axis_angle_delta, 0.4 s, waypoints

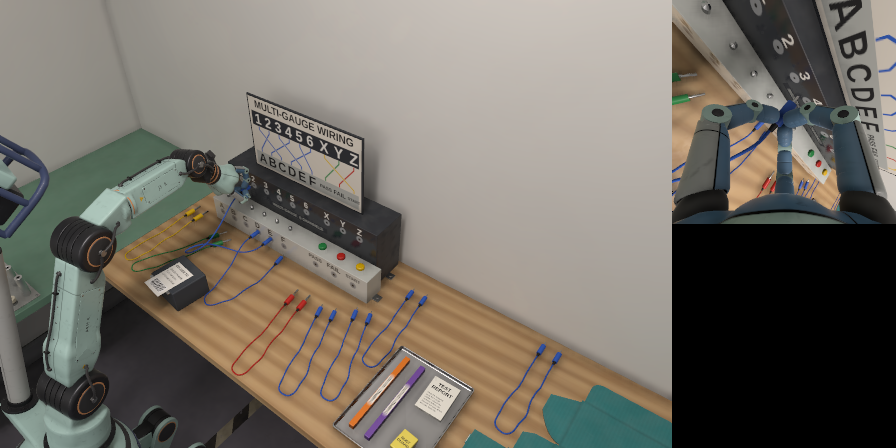R 655 86 214, 67 0 -74, 37 -87 33, 8, tips 0 -14 133, 7 4 130, -11 8 132. Base. Camera -168 -976 1186, 58 50 -65, 64 -77 -3

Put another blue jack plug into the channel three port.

position: 3.5 0.3 -5.5; rotation: -0.07 1.00 0.03 1.7; gripper: 0.0; thumb: 0.0 1.1 -0.8; index: -0.2 -0.1 0.0; middle: 1.0 -1.2 -1.0
